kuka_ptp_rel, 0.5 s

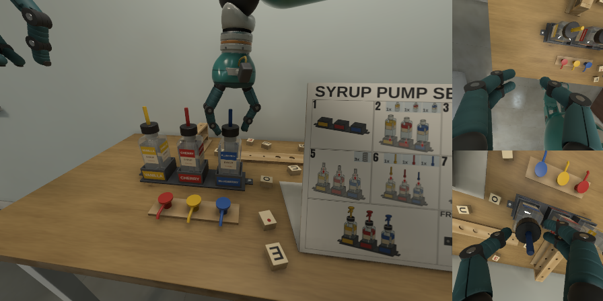R joints 97 20 -71 60 87 -88 -52, 541 41 166, 0 4 -100, -36 93 4, 52, tips 0 -35 145, 12 34 147, -12 34 146. L joints 78 85 -45 101 -80 104 -48, 441 367 307, 0 0 -100, 8 -100 0, 40, tips 0 29 145, 12 -28 147, -12 -28 146. Torso joints 470. Base. Head 7 29. Camera 198 11 287, 87 11 -48, 12 -99 0

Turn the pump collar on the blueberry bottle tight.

R: PTP_REL {A1 0.56, A2 -2.16, A3 -0.25, A4 -4.39, A5 0.90, A6 -1.47, A7 -59.87}
R: GRIP(52.3)
L: PTP_REL {A1 -0.13, A2 -0.14, A3 -0.12, A4 -0.09, A5 -0.09, A6 -0.07, A7 -0.04}
L: GRIP(40.4)
